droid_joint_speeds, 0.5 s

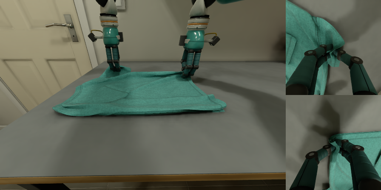R joints 97 55 -70 87 -95 85 53, 573 -174 33, 4 0 -100, -100 -1 -4, 0, tips 0 -3 144, 12 9 146, -12 10 147. L joints 114 45 -95 71 -79 73 50, 615 117 44, 5 0 -100, 100 1 5, 0, tips 0 7 145, 12 -7 147, -12 -6 147. Torso joints 410. Base. Head 0 32. Camera 189 0 161, 85 0 -52, 0 -100 0

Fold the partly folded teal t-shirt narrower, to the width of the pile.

[-0.03, 0.15, 0.01, 0.35, -0.18, -0.10, 0.23, 1.00, 0.000, 0.000, 0.000, 0.000, 0.000, 0.000, 0.000, 0.000, 0.000, 0.13, 0.26, -0.04, 0.62, -0.22, -0.11, 0.43, 1.00, 0.000, 0.000, 0.000, 0.000, 0.000, 0.000, 0.000, 0.000, 0.000, 0.000, 0.000, 0.000, 0.000, 0.00, 0.00]
